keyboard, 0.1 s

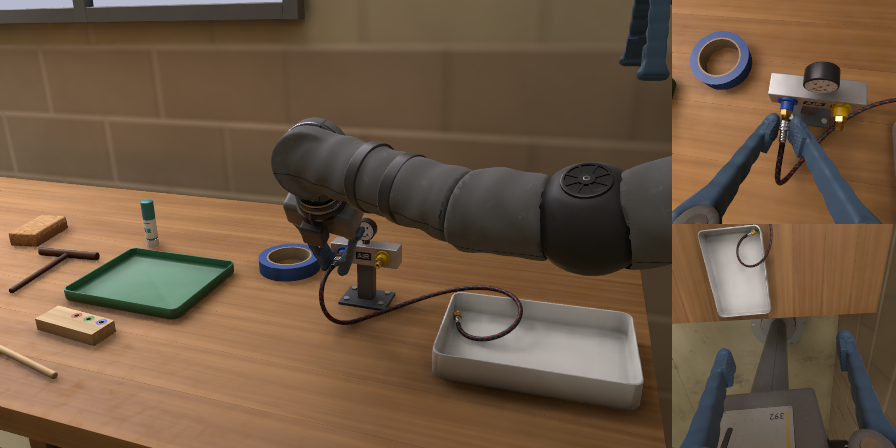R 393 110 827, 0 100 0, 26 0 97, 124. L -14 397 872, 9 81 57, 92 15 -36, 12. Camera 485, -1 36 93, 100 3 0

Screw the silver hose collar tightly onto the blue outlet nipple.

L> d1 i1 j3 x12
